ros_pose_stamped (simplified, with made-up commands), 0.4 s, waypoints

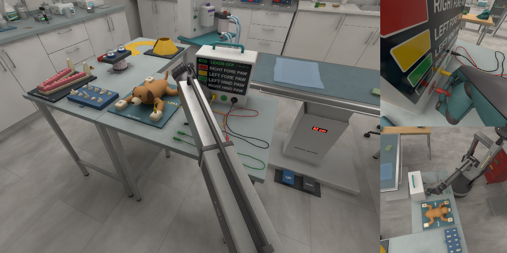R 869 80 881, 52 2 -86, -30 -93 -21, 0, tips 18 37 104, 19 57 103, 7 32 70, -8 29 64, -17 31 56. Base. Camera 38 169 1437, 74 -2 -67, -3 -100 0
pose: {position: {x: 0.8693, y: 0.0800, z: 0.8815}, orientation: {x: -0.947, y: 0.177, z: -0.261, w: 0.061}}
gripper: {position: 0.0000}
thumb: {thumb_x: 0.0182, thumb_y: 0.0365, thumb_z: 0.1043}
index: {index_x: 0.0192, index_y: 0.0569, index_z: 0.1032}
middle: {middle_x: 0.0067, middle_y: 0.0324, middle_z: 0.0701}
ring: {ring_x: -0.0078, ring_y: 0.0290, ring_z: 0.0643}
little: {little_x: -0.0168, little_y: 0.0312, little_z: 0.0564}
base: {forward: 0.0000, left: 0.0000, turn_left: 0.000}

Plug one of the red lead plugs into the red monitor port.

pose: {position: {x: 0.8727, y: 0.0788, z: 0.8820}, orientation: {x: -0.947, y: 0.176, z: -0.261, w: 0.061}}
thumb: {thumb_x: 0.0188, thumb_y: 0.0452, thumb_z: 0.0986}
index: {index_x: 0.0212, index_y: 0.0469, index_z: 0.0972}
middle: {middle_x: 0.0066, middle_y: 0.0318, middle_z: 0.0707}
ring: {ring_x: -0.0080, ring_y: 0.0292, ring_z: 0.0628}
little: {little_x: -0.0163, little_y: 0.0312, little_z: 0.0573}
base: {forward: 0.0000, left: 0.0002, turn_left: 0.000}
